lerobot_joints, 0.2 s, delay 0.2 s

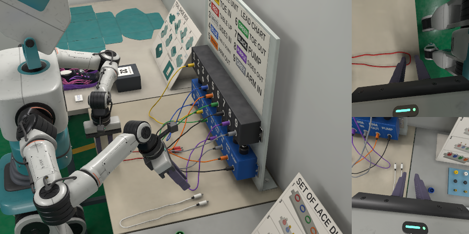R joints 128 88 -120 128 -104 73 -138, 450 -378 1022, 50 -1 -87, -2 -100 0, 26. L joints 71 13 -92 123 71 -94 18, 259 2 863, 0 0 -100, -100 1 0, 29. Torso joints 381. Base. Camera 144 -1413 2047, 22 78 -58, 96 -28 -2
{"right_j1.pos": 127.7, "right_j2.pos": 88.1, "right_j3.pos": -119.7, "right_j4.pos": 127.5, "right_j5.pos": -103.9, "right_j6.pos": 72.8, "right_j7.pos": -137.5, "right_grip.pos": 21, "left_j1.pos": 71.0, "left_j2.pos": 13.0, "left_j3.pos": -92.2, "left_j4.pos": 122.5, "left_j5.pos": 70.9, "left_j6.pos": -94.4, "left_j7.pos": 18.4, "left_grip.pos": 22, "t1.pos": 381.0, "forward.pos": 0.0, "left.pos": 0.0, "turn_left.pos": 0.0}

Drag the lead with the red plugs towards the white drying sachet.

{"right_j1.pos": 127.7, "right_j2.pos": 88.1, "right_j3.pos": -119.7, "right_j4.pos": 127.5, "right_j5.pos": -103.9, "right_j6.pos": 72.8, "right_j7.pos": -137.5, "right_grip.pos": 21, "left_j1.pos": 71.0, "left_j2.pos": 13.0, "left_j3.pos": -92.2, "left_j4.pos": 122.5, "left_j5.pos": 71.0, "left_j6.pos": -94.3, "left_j7.pos": 17.9, "left_grip.pos": 0, "t1.pos": 381.0, "forward.pos": 0.0, "left.pos": 0.0, "turn_left.pos": 0.0}
